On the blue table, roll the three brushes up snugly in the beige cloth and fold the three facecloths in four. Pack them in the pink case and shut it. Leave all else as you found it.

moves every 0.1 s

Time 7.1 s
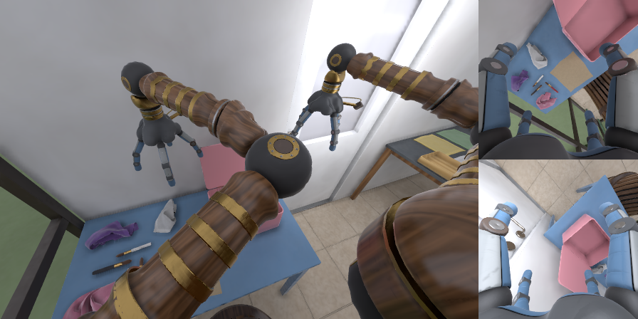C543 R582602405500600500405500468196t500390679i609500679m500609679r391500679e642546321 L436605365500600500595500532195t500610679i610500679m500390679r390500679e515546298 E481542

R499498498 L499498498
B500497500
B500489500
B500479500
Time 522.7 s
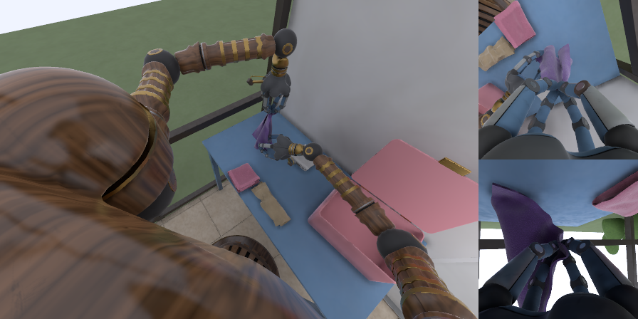C558 R532689391432552552428439467002t500491681i514504680m502513682r487499680e617637258 L538639408500600499427500568003t500509679i514499679m498487679r487502678e437575384 E535558

R516492480494502495500 L504500495500486500500e506501501
R518491479494502495500 L505499494501486500500e506506500
R518490479494502494500 L505500493500485500500e507508500
R519488479494502494500 L505500494500484500500
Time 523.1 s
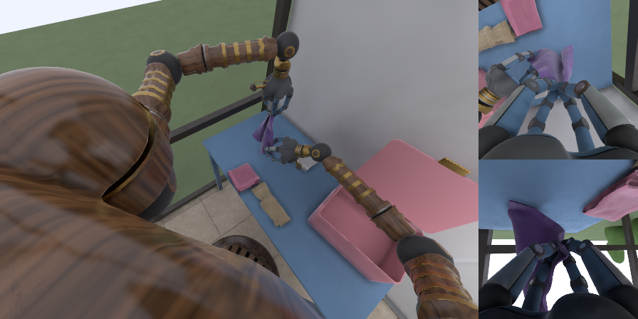C558 R541686381440563549421443476002t500491681i514504680m502513682r487499680e626632253 L540640406500600499412500547003t500509679i514499679m499487679r487501678e438576385 E535558

R519488479493502494500 L505501494500484500500
R519486480493502494500 L506500494500483500500
R519485480493502494500 L506500494500483500500
R519484480493502493500 L505500494500483500500
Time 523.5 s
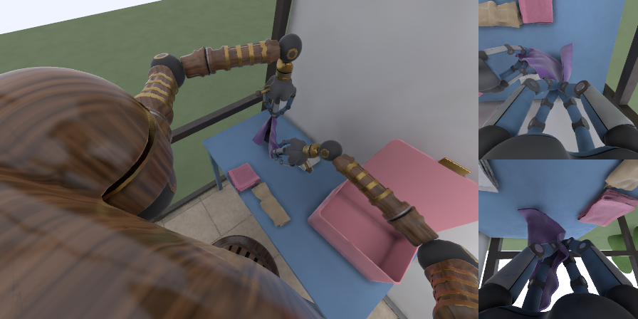C558 R550681373448573545415449485002t500491681i515504680m502513682r486499680e634626249 L543641404500600499403500523003t500509679i514500679m499487679r487501678e440578385 E535558

R520482482493502493500 L505501493500483500500e506505500
R519481483493502494500 L506501493500482500500e507505500
R519481483493503493500 L506500493500482500500e508506500
R518481484493503493500 L506500493500482500500e508506500
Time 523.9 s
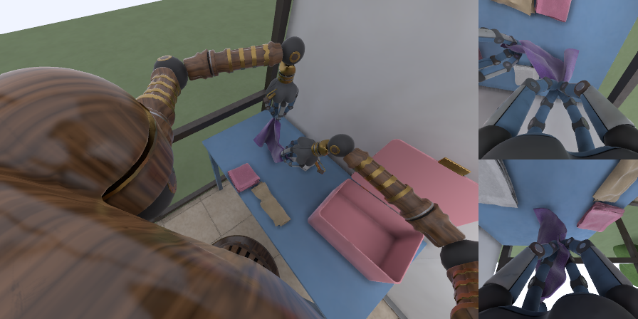C558 R559674365458582539410457495002t500491681i515504680m502513682r486499680e641617248 L545642402500600499400500495003t500509679i514500679m500487679r487501678e442580385 E535558

R518481485493502494500 L505500494501483500500
R517480486493502494500 L505500494500483500500
R517479487492502493500 L505501493500483500500
R516478488492502493500 L505501493500483500500
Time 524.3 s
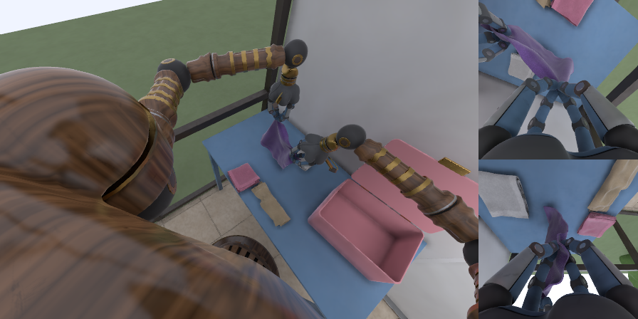C558 R567666359468590531406466502002t500491681i515504680m502512682r486499680e646607249 L547643400500600500405500469003t500509679i514500679m500487679r487501678e444582384 E535558

R515479489493503494500 L505501494500483500500
R513479491494503494500 L505500494500484500500
R513479492494502494500 L505500494500485500500e508503500
R512479493494502494500 L505500494500485500500
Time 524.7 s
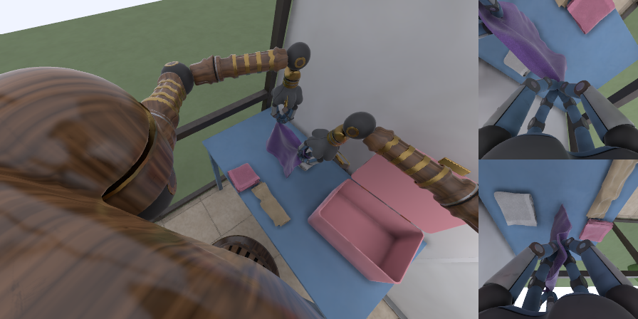C558 R574658356478594524404475509002t500491681i515504680m503512682r486499680e649597253 L549645398500600499415500447003t500509679i514501679m500487679r487500678e446584384 E535558

R511480495494502495500 L504500495500485500500
R510482496494502495500 L504500495500487500500
R509483496495502495500 L504499495500488500500
R507483496495502495500 L504499495501488500500
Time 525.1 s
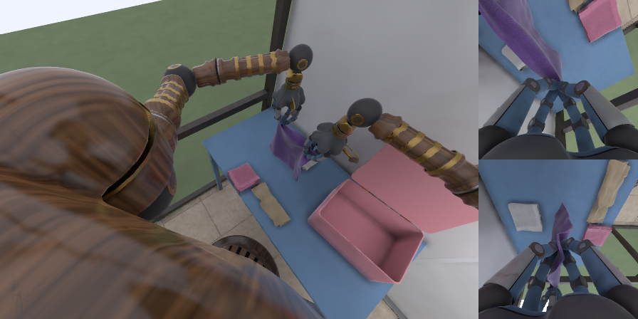C558 R578651354486598517402484514002t500491681i515504680m502512682r486499680e650588257 L551645396500600499428500430003t500509679i514501679m500487679r488500678e448586384 E535558

R507484497496502496500 L503500495501489500500
R506486498496501497500 L503500496500490500500
R506487499496501497500 L503499496500491500500
R503491499498501497500 L501499497500495500500
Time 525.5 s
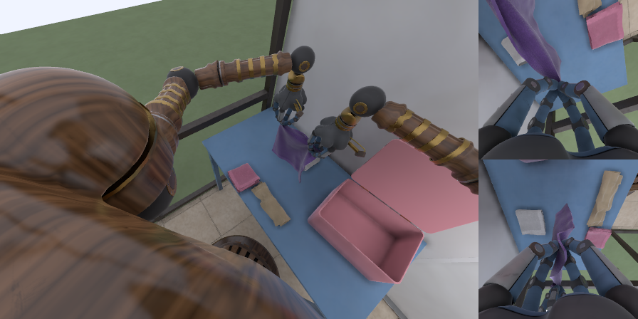C558 R581646353491599512402489517002t500491681i515504680m502512682r486499680e650581261 L553646395500600500439500421003t500509679i513501678m500487679r488500678e449588383 E535558

hold
R500498498500500500500
hold
hold
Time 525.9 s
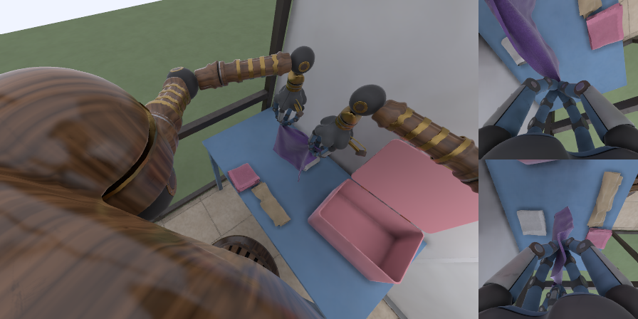C558 R581646353492599512402490517002t500491681i515504680m502512682r486499680e650581262 L552646395500600500439500421003t500509679i513501678m500487679r488500678e449588383 E535558

hold
hold
hold
hold
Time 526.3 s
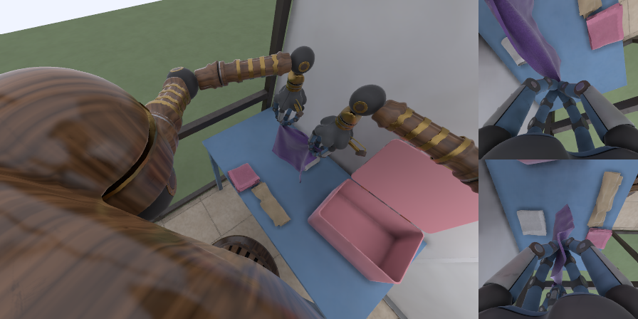C558 R581646353492599512402490517002t500491681i515504680m502512682r486499680e650581262 L552646395500600499439500421003t500509679i513501678m500487679r488500678e449588383 E535558

hold
hold
hold
hold
